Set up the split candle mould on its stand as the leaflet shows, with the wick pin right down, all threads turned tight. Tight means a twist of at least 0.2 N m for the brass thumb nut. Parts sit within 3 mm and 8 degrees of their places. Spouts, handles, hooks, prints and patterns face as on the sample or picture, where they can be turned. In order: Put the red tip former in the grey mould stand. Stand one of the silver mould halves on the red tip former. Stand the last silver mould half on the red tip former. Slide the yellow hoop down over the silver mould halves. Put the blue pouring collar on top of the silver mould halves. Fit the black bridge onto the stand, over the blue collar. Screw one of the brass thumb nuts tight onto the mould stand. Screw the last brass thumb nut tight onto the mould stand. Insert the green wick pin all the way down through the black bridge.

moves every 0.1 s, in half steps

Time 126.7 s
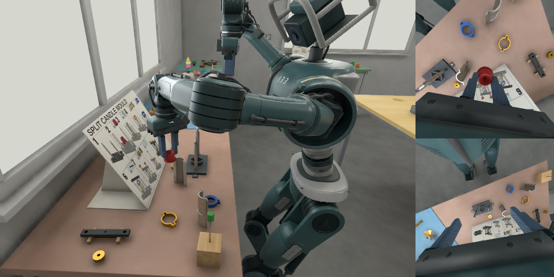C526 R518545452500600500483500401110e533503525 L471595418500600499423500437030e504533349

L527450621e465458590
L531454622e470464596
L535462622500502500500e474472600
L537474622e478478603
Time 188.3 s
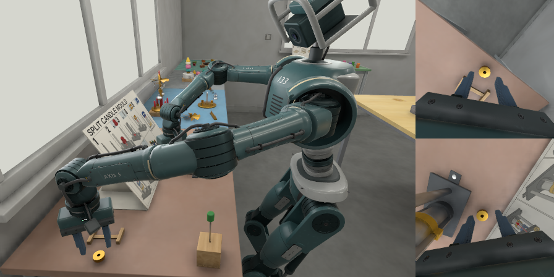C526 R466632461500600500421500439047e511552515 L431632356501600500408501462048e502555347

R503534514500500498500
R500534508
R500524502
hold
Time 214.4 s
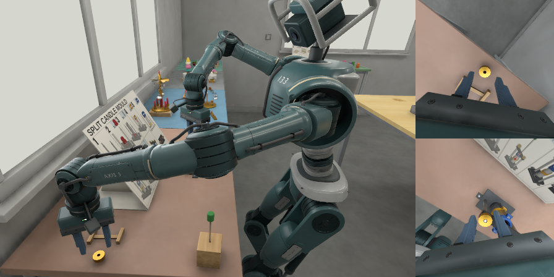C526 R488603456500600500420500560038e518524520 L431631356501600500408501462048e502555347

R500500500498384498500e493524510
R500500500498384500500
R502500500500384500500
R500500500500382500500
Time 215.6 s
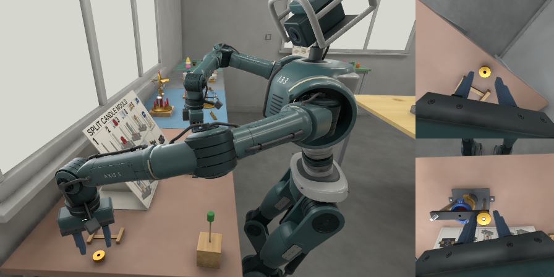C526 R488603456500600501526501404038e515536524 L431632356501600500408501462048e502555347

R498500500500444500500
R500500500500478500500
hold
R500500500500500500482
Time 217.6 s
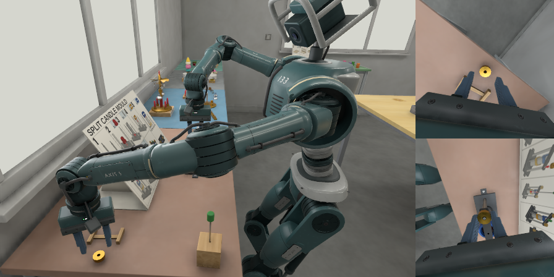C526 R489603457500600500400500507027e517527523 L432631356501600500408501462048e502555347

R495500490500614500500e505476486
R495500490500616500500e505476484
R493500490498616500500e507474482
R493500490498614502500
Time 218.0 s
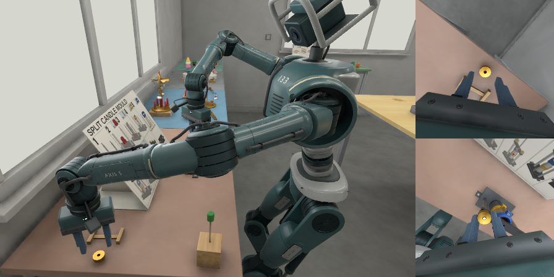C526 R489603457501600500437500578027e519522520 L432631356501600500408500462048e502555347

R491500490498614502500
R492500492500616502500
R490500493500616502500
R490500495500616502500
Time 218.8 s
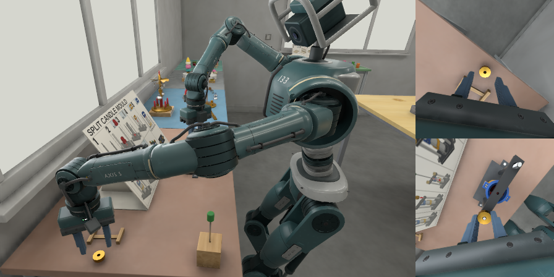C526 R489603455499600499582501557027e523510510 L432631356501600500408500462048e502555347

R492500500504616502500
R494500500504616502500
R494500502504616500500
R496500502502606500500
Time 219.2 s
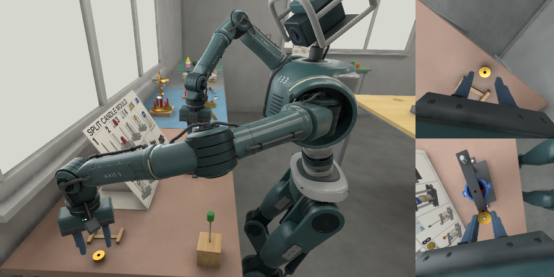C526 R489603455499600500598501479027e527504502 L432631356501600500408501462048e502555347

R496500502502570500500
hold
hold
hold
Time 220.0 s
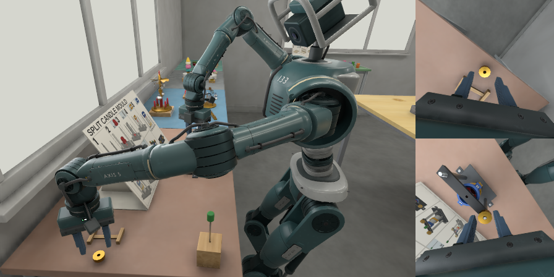C526 R488603455499600501586502449038e529502498 L431631356501600500408501462048e502555347

R502500500500474500500
R502500500500430500500
R500500500498396498500
R500502500498384498500
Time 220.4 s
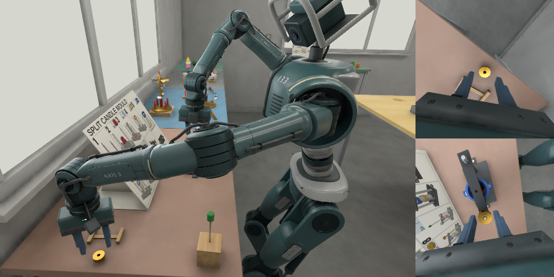C526 R488603455499600500600501500038e526505502 L431631356501600500408501462048e502555347

R498500500500394500500
R500500500500418500500
R500500500500446500500
hold
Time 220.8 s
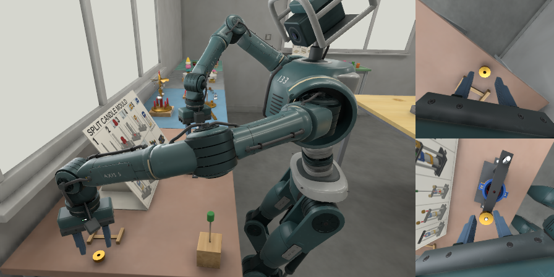C526 R488603456499600500587501550038e524509509 L431631356501600500408501462048e502555347

R500500500500494500500
hold
R500500500500500500481
hold
hold
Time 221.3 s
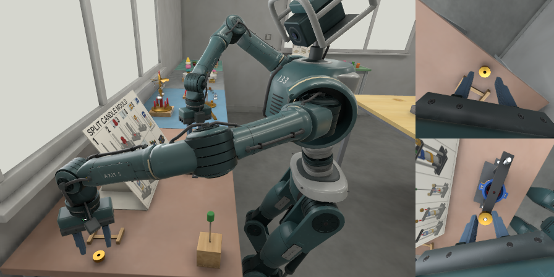C526 R489603456499600501586500551029e524509509 L432631356501600500408501462048e502555347

hold
R496500496
hold
R496500496498518502500
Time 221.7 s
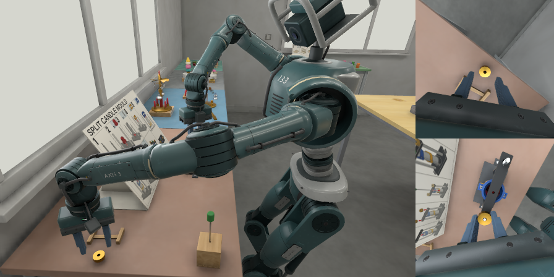C526 R489603456499600501587500550028e524509509 L432631356501600500408501462048e502555347

R496500496500550502500
R496500496500556502500
R496500496500534502500
hold
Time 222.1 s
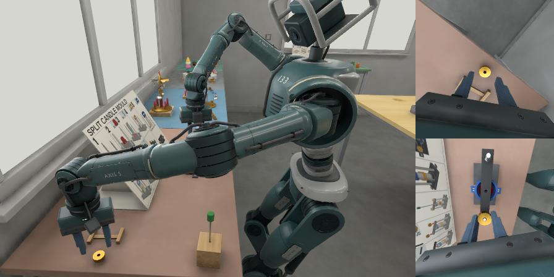C526 R489603456499600501597500524028e525507506 L432631356501600500408501462048e502555347

hold
R496500496500504502510
hold
hold
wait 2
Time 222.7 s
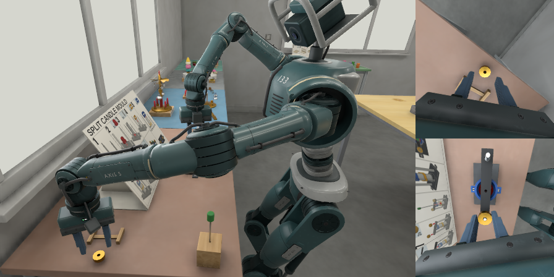C526 R489603456499600501597501523035e525507506 L432631356501600500408501462048e502555347

hold
R500498500 L500500500
R500488502 L502506498500498502500
R500478504 L502516496
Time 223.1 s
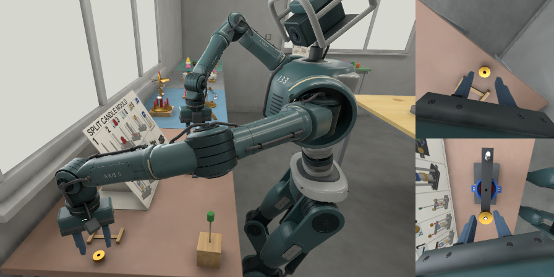C526 R488602455499600501597501523038e525506506 L431632356500600500408500461048e503555347

R503464516 L504530496
R508460532 L502538498
R516468565 L502534500
R524484595 L500522500500500500472
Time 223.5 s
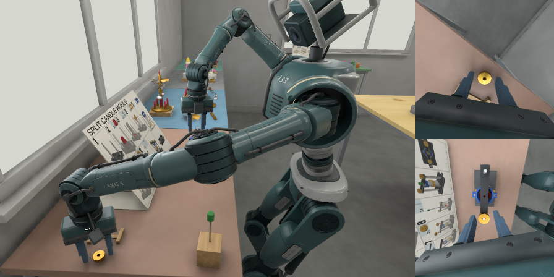C526 R490595462498600501597501523038e530502513 L432638355500600500408500461048e502559347

R529498614498500498500e531508618 L500510500
R531506622e529542649 L500504500
R532512624e536568658
R530514624e551576647
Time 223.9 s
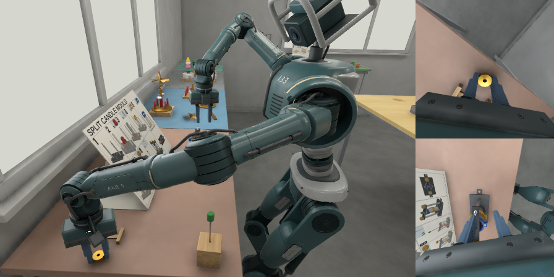C526 R497596487499600499597501523038e537508541 L432640355500600500408500461027e502559348

R530514626e566580632
R532512626500500498500e581582617
R532510624e590576599 L500502500500500500504
R529510620e593578583 L500500500
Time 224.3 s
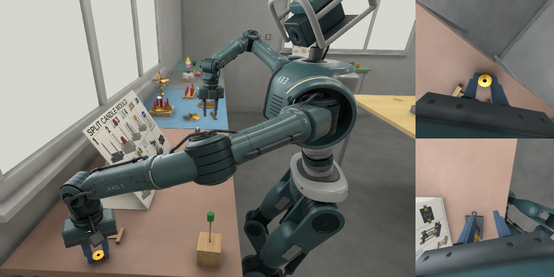C526 R504599513500600499597501523038e554525566 L432640355500600500408500461027e502560348

R524506605 L500492500
R521504587 L500482500
R514500559 L500464498
R508500536 L500454498
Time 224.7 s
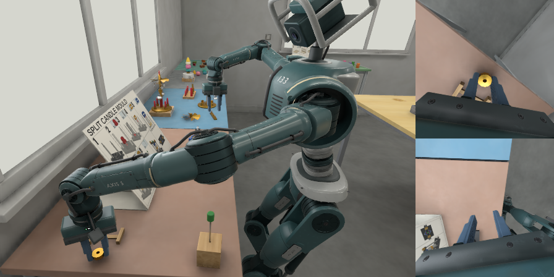C526 R508600531500600499597501523038e569535575 L432636355500600500408500461027e503558346

R503500516 L498458500
R500500506 L498474502
L500488500
hold
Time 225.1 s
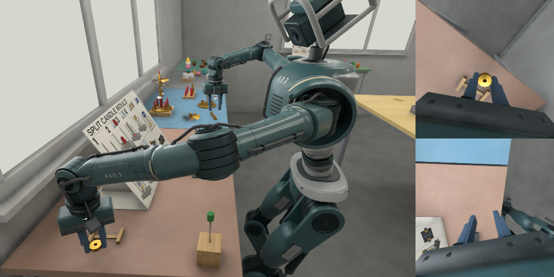C526 R509600534500600499597500523038e570536576 L432630355500600500408500461027e504555345

L500498500
hold
L500498500
L500490502
L502478506500498500500e504482494
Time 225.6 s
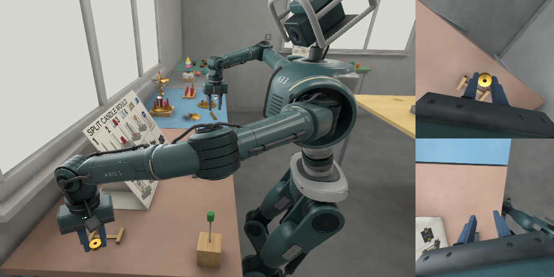C526 R509600533500600499597500523038e570536576 L432629355500600500408500461027e504555345

L511464523500496500500e507474490
L521456545500490500500e511470485
L533460574500474500500e511468487
L544468598500458500500e506470494
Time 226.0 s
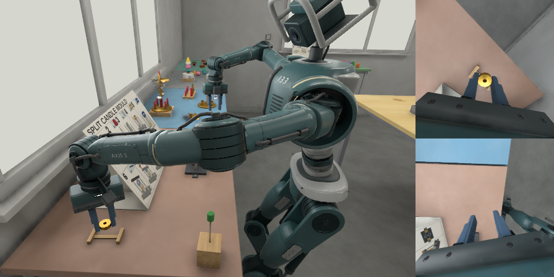C526 R509600533500600499597500523038e570536576 L437621367499600500414499449027e506549342

L551476611500446498500e498474504
L551478615500436498500
L551482613500428498500
L549482609500426500500
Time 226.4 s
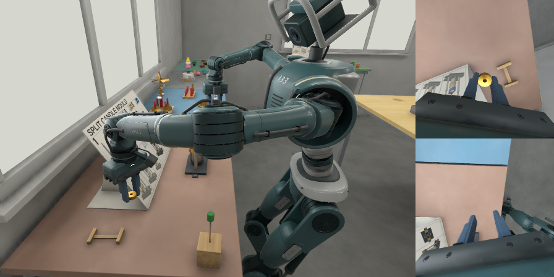C526 R509600533500600499597500523038e570536576 L448616390500600499446500416027e505544344

L546482605500426500500e482480531
L544480602500426500500e480474537
L544480598500424498500e479474543
L544478596502424498500e481476543
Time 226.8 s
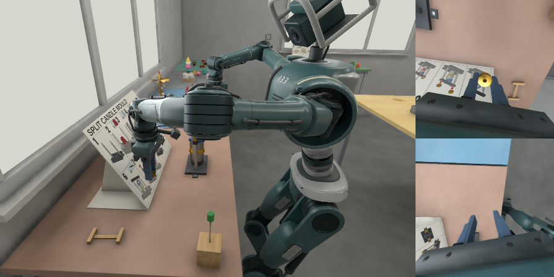C526 R509600533500600499597500523038e570536576 L457612411501600499496499400027e501539352

L542476594502424500500e481476547
L540474594500424500500e481474553
L542474596500424500500e482474559
L544470598500424500500e484472565
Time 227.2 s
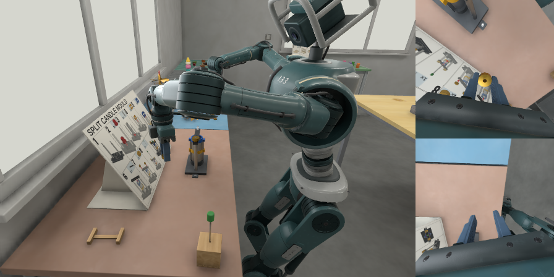C526 R509600533500600499597500523038e570536576 L466607431501600500547500412027e497534363

L544466602500424500500e486468573
L546464605500426500500e489468581
L547462609502428500500e495466586
L547462609502432500500e501466590
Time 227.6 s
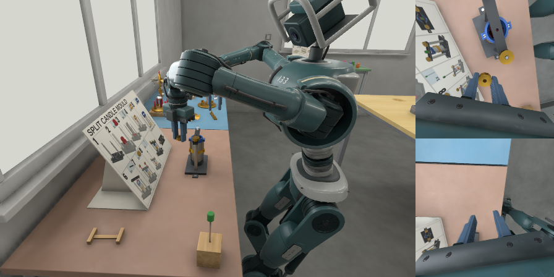C526 R509600533500600499597500523038e570536576 L476599453501600501585500447027e495527380

L547458611500438502500
L549460611500450502500
L546468603502468500500
L542480592502486500500
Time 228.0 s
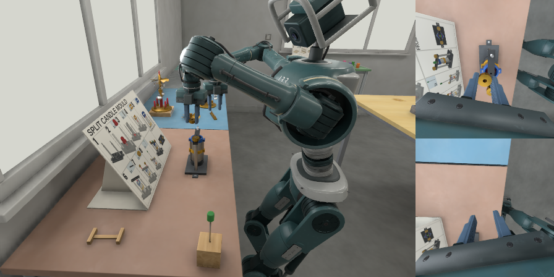C526 R509600534500600499597500523038e570536576 L486592475500600501597500475027e497522399

L530504568e512502565
L521524545500498500500
L507530522
L502526508
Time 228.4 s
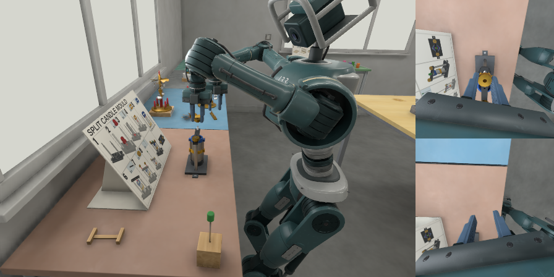C526 R509600534500600499597500523038e570536576 L490596483500600501597500476027e499523410

L500516500
hold
hold
L500504498500496500500
L500508496502492502500
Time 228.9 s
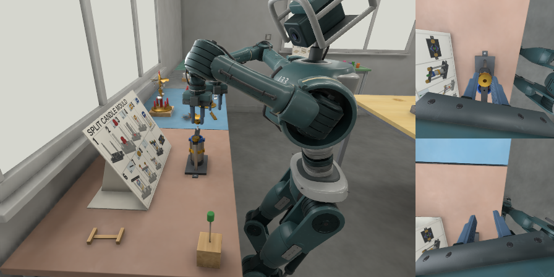C526 R509600533500600499597500523038e570536576 L490598483500600502597500477027e498524410

L500510496
L500510498500496500500
L500512500
L500514500
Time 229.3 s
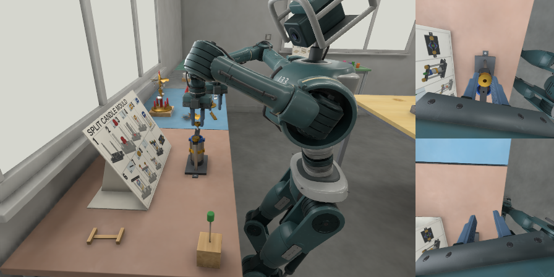C526 R509600533500600499597500523038e570536576 L490600483500600502598501481027e498525410

L500514500
L500516500
hold
hold
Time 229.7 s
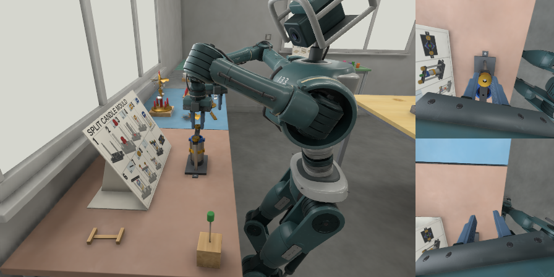C526 R509600533500600499597500523038e570536576 L490603483500600502598501480027e497527410

hold
L500500500500546502500
L500500500500592502500e492516492
L500500500502616502500
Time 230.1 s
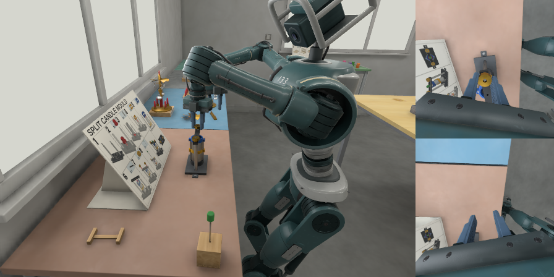C526 R509600534500600499597500523038e570536576 L490603483500600502587501451027e497528409

L500500500502616502500e492518492
L502500500502616502500
L502500500502618502500
L502500500502618502500e494518494
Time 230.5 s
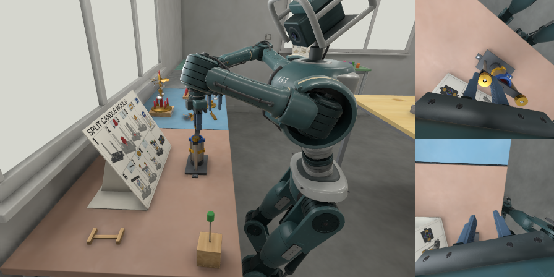C526 R509600534500600499597500523038e570536576 L490603483500600502523502403027e495533408

L502500498502618500500
L502500498502618500500e494518494
L502500498502616500500
L502500496500616500500e496514496
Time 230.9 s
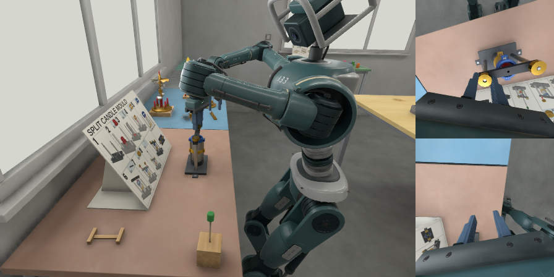C526 R509600534500600499597500523038e570536576 L490603483500600502443502418027e494536408

L502500496500618500500
L502500496500618500500e498510498
L502500496500618500500
L500500496500616502500
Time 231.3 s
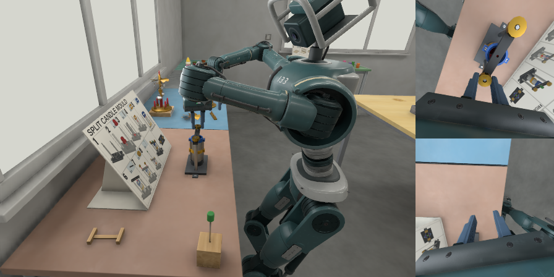C526 R509600534500600499597500523038e570536576 L490603483501600501401501487027e493539408

L500502496500618502500e498510498
L498502496500618502500
L498502496500618502500
L498502496500616504500e498508498
